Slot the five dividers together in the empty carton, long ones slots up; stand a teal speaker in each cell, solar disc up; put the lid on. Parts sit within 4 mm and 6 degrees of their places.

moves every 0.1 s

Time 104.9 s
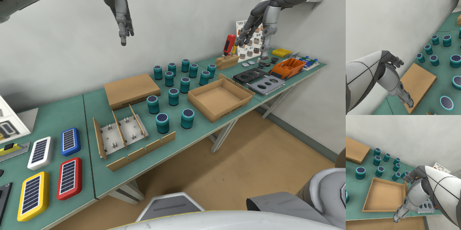C548 R562527351500600500487500599104t509490633i525612635m507613635r489613631e635518295 L459525374500600500513500401104t509510633i525388635m506387635r489387631e391508305

R499499499 L499499499
hold
Lr499511501
Lr499545493
Li501500500r500563468
Lr501554443
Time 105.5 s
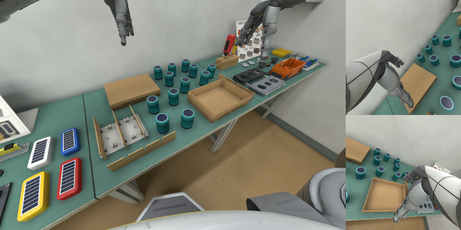C548 R562527351500600500487500599104t509490633i525612635m507613635r489613631e635518295 L459525374500600500513500401104t509510633i525388635m506387635r487432623e391508305

Lr502525449
hold
hold
Lr500500498
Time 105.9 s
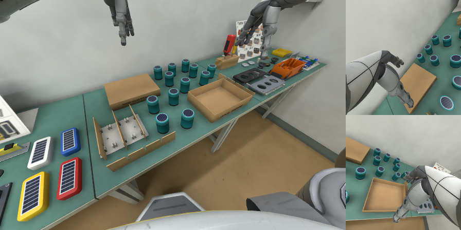C548 R562527351500600500487500599104t509490633i525612635m507613635r489613631e635518295 L459525374500600500513500401104t509510633i526388635m506387635r489457572e391508305

hold
Rr500489501
Rr499455493
Ri501500500r499437468
Rr500446443
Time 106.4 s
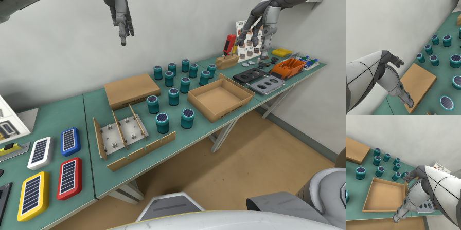C548 R562527351500600500487500599104t509490633i525612635m507613635r488556612e635518295 L459525374500600500513500401104t509510633i526388635m506387635r489457572e391508305

Rr501475449
Rr501495472
hold
hold
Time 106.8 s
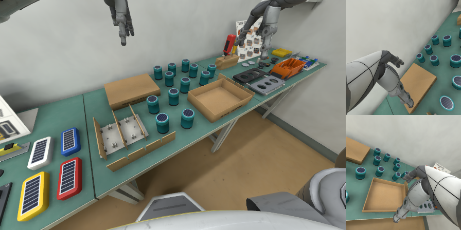C548 R562527351500600500487500599104t509490633i526612635m507613635r489543572e635518295 L459525374500600500513500401104t509510633i526388635m506387635r489457572e391508305

R499497498r500500499 L499498498
R499494498e499495502 L499494498e500496501
R499489499e499490502 L499488498e500490501
R499483499e499485502 L499484499e501485501
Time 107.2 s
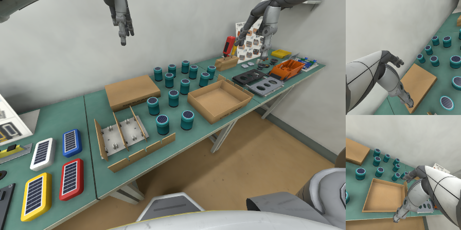C548 R562527351500600500487500599104t509490633i526612635m507613635r489543571e635518295 L459525374500600500513500401104t509510633i526388635m506387635r489457572e391509305

R499479498e499482502 L499480499e501482501
R499475498e498479503 L499475499e502479501
R499474499e498479503 L499474498e502479501
R499477499e498480503 L499477498e501481501
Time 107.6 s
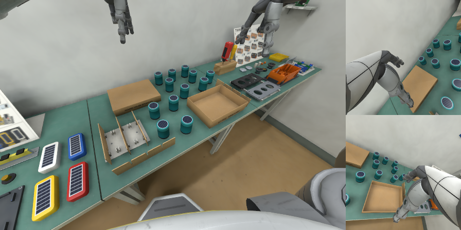C548 R562526351500600500487500599104t509490633i526612635m507613635r489543571e635518295 L459523374500600500513500401104t509510633i526388635m506387635r489457572e391508305

R499478499e499481503 L499478499e501480501
R499478499e499480502 L499478499e501480501
R499479498e499480502 L499479498e501481501
R499479498e499481502 L499479498e501481501
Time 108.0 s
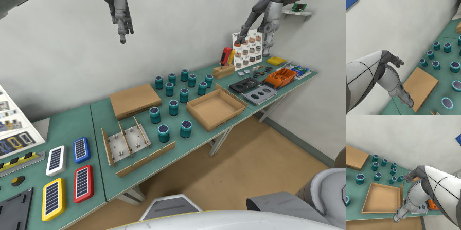C548 R562526351500600500487500599104t509490633i526612635m507613635r489543571e635518295 L459523374500600500513500401104t509510633i526388635m506387635r489457572e391508305

R499480499e499482502 L499480499e501482501
R499481499e499482502 L499481499e501483502
R499479499e499481502 L499480499e501482502
R499478498e499480502 L499478498e501480501
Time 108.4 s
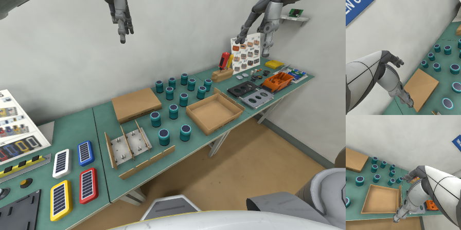C548 R562526351500600500487500599104t509490633i526612635m507613635r489543571e635518295 L459523374500600500513500401104t509510633i526388635m506387635r489457572e391508305

R499479498e499481502 L499479498e501481501
R499479498e499481502 L499480498e501482501
R499480499e499482502 L499480498e501482501
R499480499e499482502 L499480499e501482501
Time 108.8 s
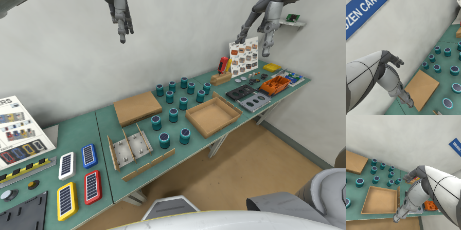C548 R562525351500600500487500599104t509490633i526612635m507613635r489543571e635518295 L459523374500600500513500401104t509510633i526388635m506387635r489457572e391508305

R499481498e499482502 L499481499e501482501
R499481498e499483502 L499481498e501483502
R499480499e499482502 L499480498e501483502
R499479499e499481503 L499479498e501482501
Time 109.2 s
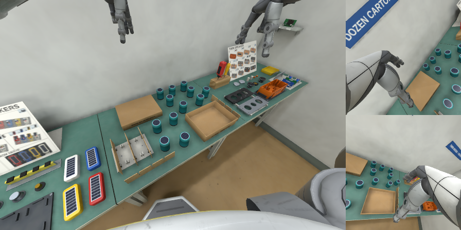C548 R562526351500600500487500599104t509490633i526612635m507613635r489543571e635518295 L459523374500600500513500401104t509510633i526388635m506387635r489457572e391508305

R499481498e500482502 L499482499e500482501
R499485498e501483500 L499486499e499484501
R499491498e500489500 L499491498e499491501
hold
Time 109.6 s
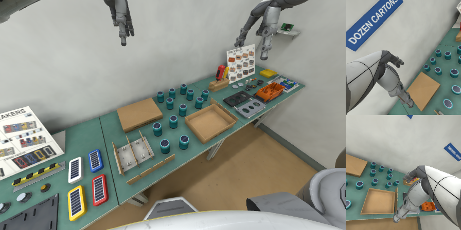C548 R562528351500600500486500599104t509490633i526612635m507613635r489543571e636518294 L459525374500600500513500401104t509510633i526388635m506387635r489457572e391508305

R499498499
hold
hold
hold
hold
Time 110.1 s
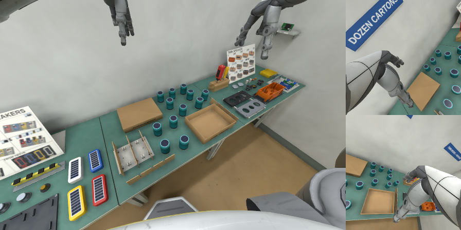C548 R562527351500600500487500599104t509490633i526612635m507613635r489543571e635517294 L459525374500600500513500401104t509510633i526388635m506387635r489457572e391508305

B499495505
B497487513
B496478522
B495470531
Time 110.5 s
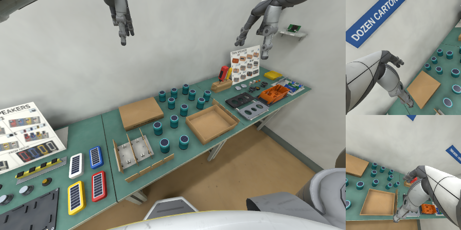C548 R562527351500600500487500599104t509490633i526612635m507613635r489543571e636517293 L459525374500600500513500401104t509510633i526388635m506387635r489457572e391508306

B494463539
B493456545
B492449551
B492445557
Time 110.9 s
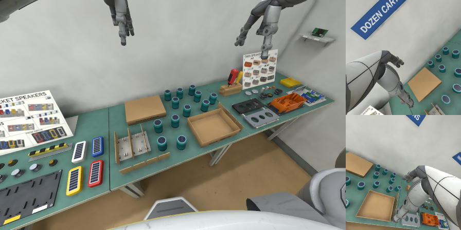C548 R562527351500600500487500599104t509490633i526612635m507613635r489543571e635517292 L459525374500600500513500401104t509510633i526388635m506387635r489457572e390508308

B491441562
B491438564
B491435566
B491435566
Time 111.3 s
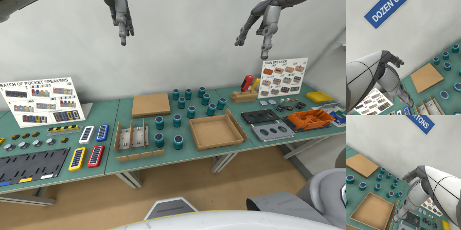C548 R562527351500600500487500599104t509490633i526612635m507613635r489543571e634517292 L459525374500600500513500401104t509510633i526388635m506387635r489457572e390508309

B491435566
B491437565
B491441561
B491445557
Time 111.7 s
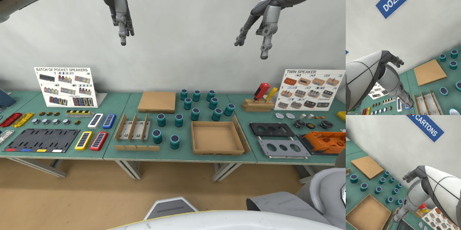C548 R562527351500600500487500599104t509490633i526612635m507613635r489543571e633517292 L459525374500600500513500401104t509510633i526388635m506387635r489457572e389508308

B492449552
B493455546
B494463539
B495471531
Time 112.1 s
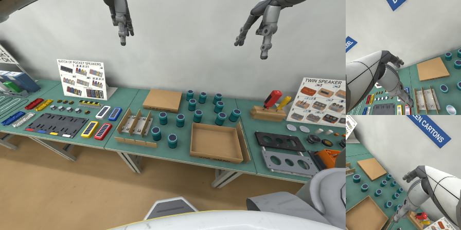C548 R562527351500600500487500599104t509490633i526612635m507613635r489543571e633517293 L459525374500600500513500401104t509510633i526388635m506387635r489457572e389508306

B496478522
B497487513
hold
hold
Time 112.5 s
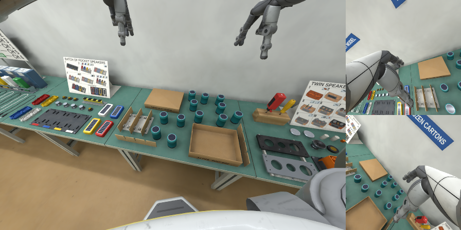C548 R562527351500600500487500599104t509490633i526612635m507613635r489543571e634517295 L458525374500600500513500401104t509510633i526388635m506387635r489457572e390508305

hold
hold
hold
hold
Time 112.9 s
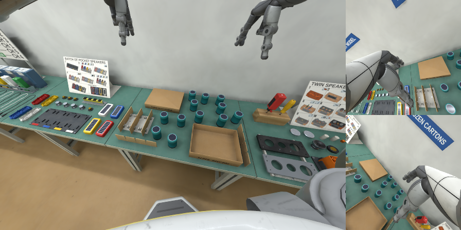C548 R562527351500600500487500599104t509490633i526612635m507613635r489543571e635517294 L459525374500600500513500401104t509510633i526388635m506387635r489457572e391508305

hold
hold
hold
R498499498
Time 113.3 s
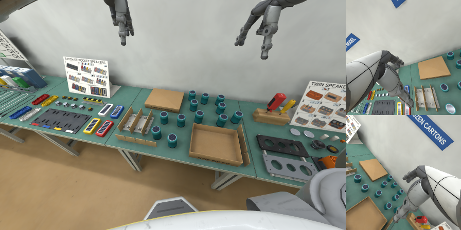C548 R562527351500600500487500599104t509490633i526612635m507613635r489543571e635517294 L459525374500600500513500401104t509510633i526388635m506387635r489457572e391508305

R496501497499499502500
R492504494497497504500
R487506492496496506500
R481508489494495509500
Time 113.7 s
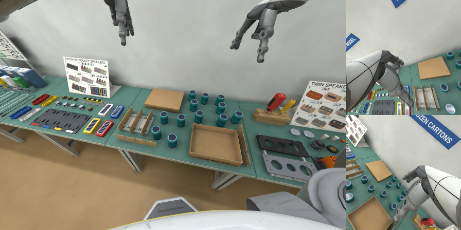C548 R558529348493600495482504598104t509490633i526612635m507613635r489543571e636519295 L459525374500600500513500401104t509510633i526388635m506387635r489457572e391508305

R477509485492493513500e503508499
R473509481490492516500e504510498
R471506477487493519500e504512499
R468503474484494523500e505515498
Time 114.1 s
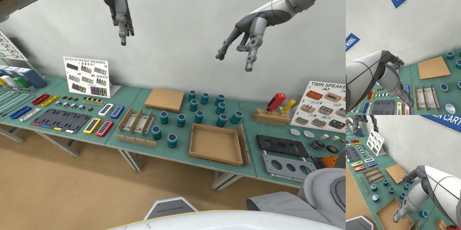C548 R545533339470592476469514594104t509490633i526612635m506613635r489543571e637523294 L459525374500600500513500401104t509510633i526388635m506387635r489457572e391508305

R467497472482495526500e506517497
R468490473479496529500e506517496
R471481475476498532500e507520495
R476473481473502534500e507522494
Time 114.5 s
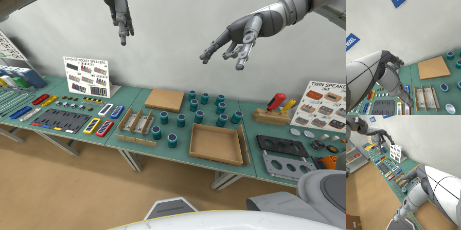C548 R531526327437559450456527586104t509490633i526612635m506613635r489543571e640529292 L459525374500600500513500401104t509510633i526388635m506387635r489457572e391508305

R482466491469506536500e507521492
R490462504465509537500e507521491
R500462519462512536500e509521489
R511467536458516536500e508522488
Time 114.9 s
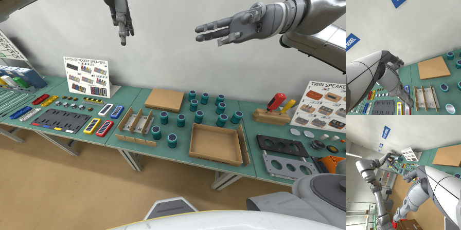C548 R527507332415490448450544574104t509490633i526612635m506613635r489543571e643537287 L459525374500600500513500401104t509510633i526388635m506387635r489457572e391508305

R522478552455520534500e507522487
R533495565452523532500e508520484
R543517573449525529500e508520483
R550542576446527526500e508518483
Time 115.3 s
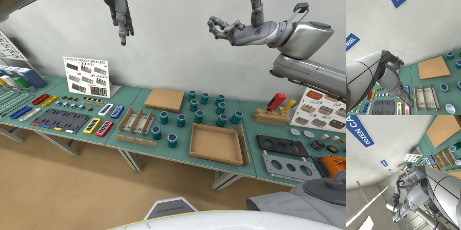C548 R544506364425434508446567550104t509490633i526612635m506613635r489543571e647544280 L459525374500600500513500401104t509510633i526388635m506387635r489457572e391508305

R555568571444528523500e507515481
R557592558443528520500e507515480
R558608540442528518500
R558611521441527517500e505511482
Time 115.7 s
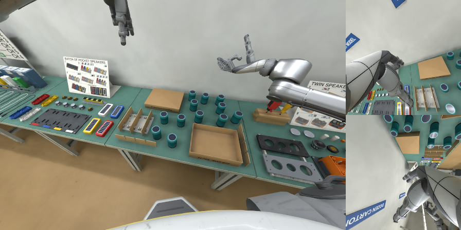C548 R571549390462458582436576510104t509490633i526612635m506613635r489543571e650550271 L459525374500600500513500401104t509510633i526388635m506387635r489457572e391508305

R561601507442529519500e504504485
R560586493444530521500e503503488
R556570482447531523500e502503491
R547554471450531523500e502502491
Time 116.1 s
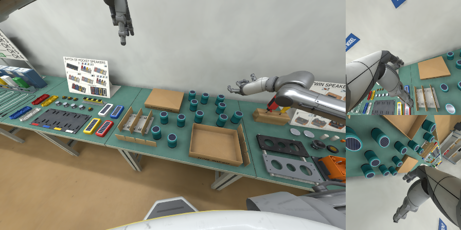C548 R598587387505529596413549490104t509490633i526612635m506613635r489543571e652551263 L459525374500600500513500401104t509510633i526388635m506387635r489457572e391508305

R537544462452529522500e501503494
R525534455456526521500e501502494
R514525452460523519500e501502494
R508517452463519517500e501500495
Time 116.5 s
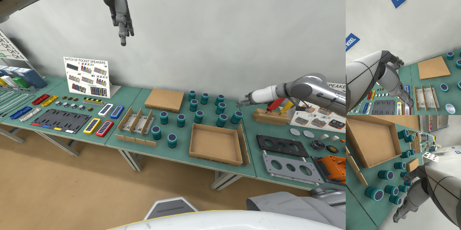C548 R608604366516582555401517504104t509490633i526612635m506613635r489543571e653552258 L459525374500600500513500401104t509510633i526388635m506387635r489457572e390508305

R503508455467515514500e501499496
R499502458471513512500e500501498
R497498463474510510500e500499500
R497496469479507509500
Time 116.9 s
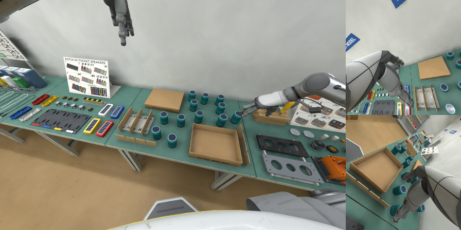C548 R607605348506599516401503517104t509490633i526612635m506613635r489543571e653551255 L459525374500600500513500401104t509510633i526388635m506387635r489457572e390508305

R497495476484506507500e500500500
R497495482488504504500e500503500
R498496488492502502500
R499497494496501501500
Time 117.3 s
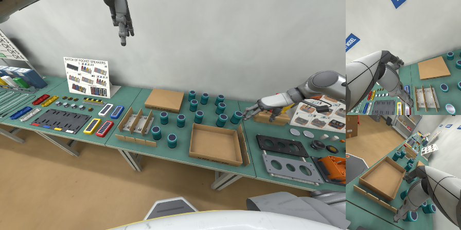C548 R607605341500600501402500522104t509490633i526612635m506613635r489543571e653552254 L459525374500600500513500401104t509510633i526388635m506387635r489457572e390508305

hold
hold
hold
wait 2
R498498497
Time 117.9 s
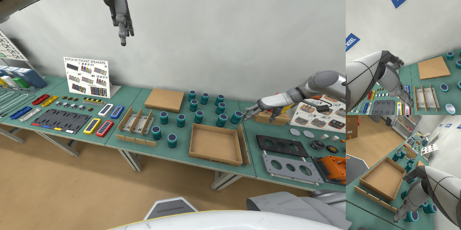C548 R606604341500600500402500522104t509490633i526612635m506613635r489543571e653552254 L459525374500600500513500401104t509510633i526388635m506387635r489457572e390508305

hold
R499498498
hold
hold
R499504498500500501500 L498506496
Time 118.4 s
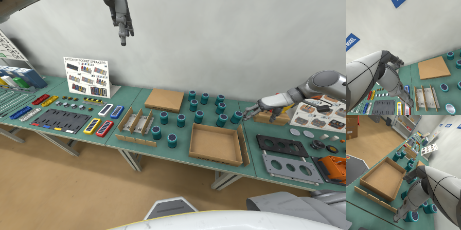C548 R606604340500600500402500522104t509490633i526612635m506613635r489543571e653552254 L459525374500600500513500401104t509510633i526388635m506387635r489457572e390508305

R499511498501500502500 L496514493500501500500t501496501i500502501m500502500
R500523498501500504500 L493526489501503500500t501493501i500506501m500505500
R500533498501499505500 L490537486501504500500t502490500i500509500m500508500
R500541499502499506500 L489545484501505500500t502490500i500508500m500510500
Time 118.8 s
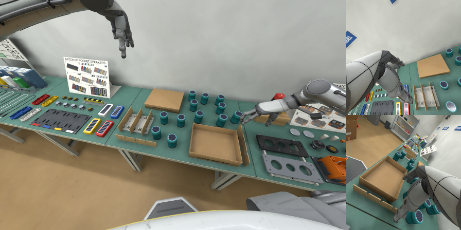C548 R606614340494600501402494521104t509490633i526612635m506613635r489543571e653560253 L456536370499600501510501400093t510503634i526395637m506392635r489457572e384515303

R500544499502500507500 L489548482501505500500t502490500i500505498m500511500
R500542498502500507500e493533498 L489549482501505500500t502490500i500505499m500511500
R500537498502500506500t501504501i500498501m500498500 L488548482501505499500t502490500i500508500m500511500
R500527498t501507501i500494501m500495500 L488549482500505499500t502489500i500510500m500511500e479527484
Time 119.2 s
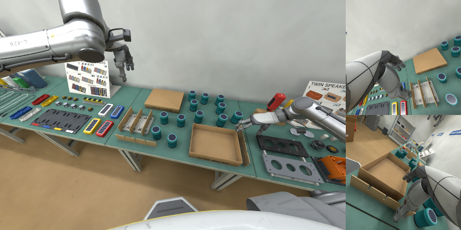C548 R606633340484599503404483521104t509491633i526612635m506612635r489543571e650574251 L452558363500600503502503400070t512490634i526403635m506406635r489457572e373528297

R499515499501500502500t502510500i500491500m500492500 L488549482500505500500t502490500i500511500m500511500
R499506499t502510500i500492499m500490500 L488548482501504500500t502490500i500511500m500511500
Rt502510500i500495498m500489500 L488549482501504499500t501491500i500511500m500511500
Rt502510500i500495499m500489500 L489549482501505499500t501492500i500511500m500511500
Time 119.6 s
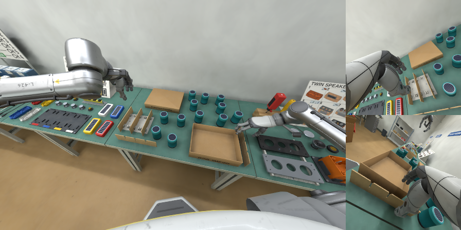C548 R606637340482598504404481521081t511503634i526601635m506601635r489543571e649578251 L447579356500600505495505400044t514478634i526417636m506420635r489457572e365540289

Rt502510500i500493500m500489500 L489549482501505500500t501492500i500511500m500511500
Rt502511500i500490500m500489500 L489549482501505500500t501491500i500511500m500505500
Rt502510500i500489500m500489500 L488549483501505500500t501492500i500505500m500505500e487527477
Rt502510500i500489500m500489500 L488549483501505500500t500498500i500506500m500504500
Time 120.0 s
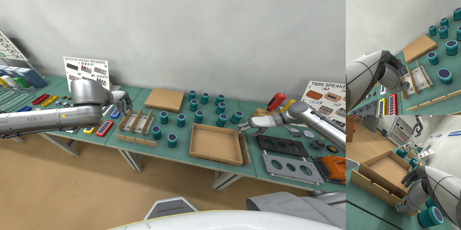C548 R606637340482598504404481521056t513516634i526590635m506587635r489543571e649578251 L443601349500600506487506401022t515468634i526430636m506429635r489457572e359553280

Rt501509500i500489500m500489500 L490548483501504499500t500498500i500503500
Rt501508500i500489500m500489500 L490548484501504499500t500497499i500504499m500502499r500500499
Rt501508500i500489500m500489500 L491546486501504500500t500500501i500501500m501500500r501500500
Rt501509500i500489500m500495500 L492545489500503500500t500499500i500501500m500501500e497524483
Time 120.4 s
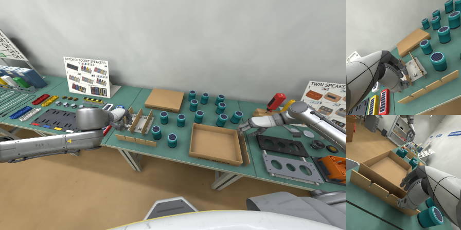C548 R606637340482598504404481521032t515526634i526576635m506573635r489543571e649578251 L439622343501600507481507402016t516466634i526434635m507433635r489457571e356566270

Rt501508500i500495500m500495500 L494542491500502499500t500496499i499503499m500503499r500500499e500523486
Rt500502500i500495500m500496500 L496531494t500499500i500499500m500499500r499500500e501517491
Rt500502500i500497500 L498519497i500499500m500499500
Rt500503499m500498499 L500509498r500500501
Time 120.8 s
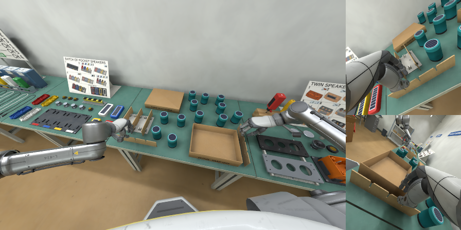C548 R606637340482598504404481521019t516532634i526569635m506567635r489543571e649578252 L437636340502600507479507403016t516465634i525433635m507433635r489457571e356573266

Rt500500501m501500500
Rt500501500i500499500m500499500
Rt500505499i499497499m500497499r500500498
Rt500501500i500499500m500501500r501500500
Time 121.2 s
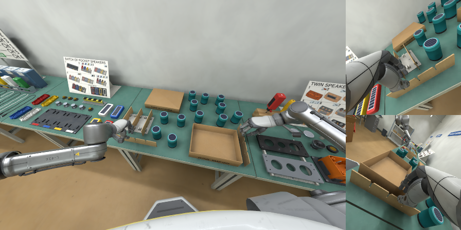C548 R606637340482598504404481521013t516536634i525566635m507565635r489543570e649578252 L437637340502600507479507402016t516466634i525433635m507433635r489457572e356574266

Ri500501500m500501500
Rr500500501 L499499499
hold
L499499499
hold
L499499499
hold
L500502499
